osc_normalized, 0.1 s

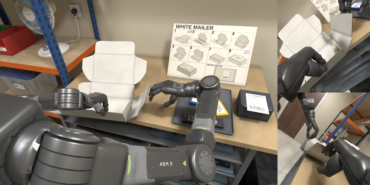R 472 -256 948, -2 59 -81, -3 81 59, 43, tips 15 18 124, 21 76 126, 4 76 125, -13 77 122, -28 78 110. L 379 -42 914, 14 -1 -99, -99 8 -14, 0, tips 15 -41 125, 19 -54 126, 5 -52 124, -13 -48 121, -28 -50 109. Base. Camera -97 -415 1470, 72 31 -62, 34 -94 -7

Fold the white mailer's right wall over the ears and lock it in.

[0.000, -0.012, -0.006, 0.000, 0.000, 0.000, 0.10, 0.000, 0.000, 0.000, 0.000, 0.000, 0.000, 0.000, 0.000, 0.000, 0.000, 0.000, 0.000, 0.000, 0.000, 0.000, 0.003, 0.011, 0.001, 0.004, -0.005, -0.038, 1.00, 0.000, 0.000, 0.000, 0.000, 0.000, 0.000, 0.000, 0.000, 0.000, 0.000, 0.000, 0.000, 0.000, 0.000, 0.000, 0.000, 0.000, 0.000]
